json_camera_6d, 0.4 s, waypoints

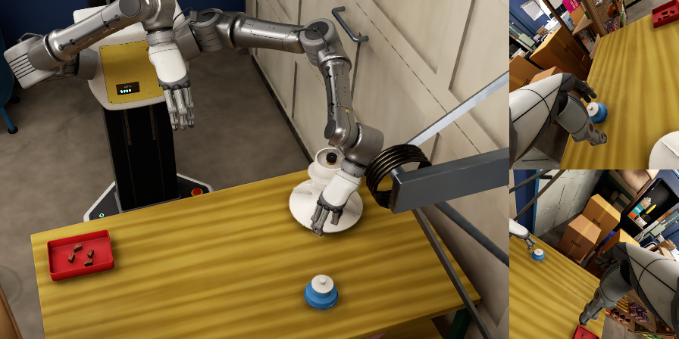R -170 -144 1584, -1 71 71, 33 67 -67, 104, tips 9 -10 133, 25 112 135, 7 113 135, -11 113 131. L 191 127 1802, -2 69 72, 60 -57 56, 76, tips 11 -6 135, 25 -98 136, 6 -97 135, -11 -43 70. Base. Camera 1544, 1 -71 -70
{"right": {"position": [-0.170, -0.144, 1.584], "rotation": [0.945, -0.221, 0.240, 0.326, 0.670, -0.667], "gripper": 0.104, "thumb": [0.009, -0.010, 0.133], "index": [0.025, 0.112, 0.135], "middle": [0.007, 0.113, 0.135], "ring": [-0.011, 0.113, 0.131]}, "left": {"position": [0.191, 0.127, 1.802], "rotation": [-0.799, -0.441, 0.408, 0.601, -0.569, 0.562], "gripper": 0.076, "thumb": [0.011, -0.006, 0.135], "index": [0.025, -0.098, 0.136], "middle": [0.006, -0.097, 0.135], "ring": [-0.011, -0.043, 0.070]}, "base": [0.000, 0.000, 0.000]}

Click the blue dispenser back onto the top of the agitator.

{"right": {"position": [-0.170, -0.144, 1.584], "rotation": [0.945, -0.223, 0.239, 0.326, 0.670, -0.666], "gripper": 0.104, "thumb": [0.009, -0.010, 0.133], "index": [0.025, 0.112, 0.135], "middle": [0.007, 0.113, 0.135], "ring": [-0.011, 0.113, 0.131]}, "left": {"position": [0.180, 0.221, 1.776], "rotation": [-0.983, -0.140, 0.123, 0.186, -0.694, 0.695], "gripper": 0.084, "thumb": [0.011, -0.001, 0.134], "index": [0.025, -0.101, 0.136], "middle": [0.006, -0.102, 0.135], "ring": [-0.011, -0.043, 0.072]}, "base": [0.000, 0.000, 0.000]}
